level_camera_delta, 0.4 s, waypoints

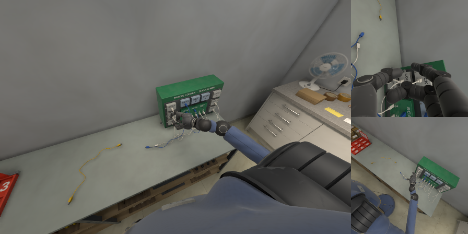R -17 637 581, -71 40 58, -3 -84 54, 0, tips 0 -28 170, 15 12 179, -15 -25 119. Base. Head -24 47. Camera 926, 0 73 68, 100 0 0

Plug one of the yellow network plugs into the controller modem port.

R359536480492518462500t500500500i500500500m500500500 B500500500
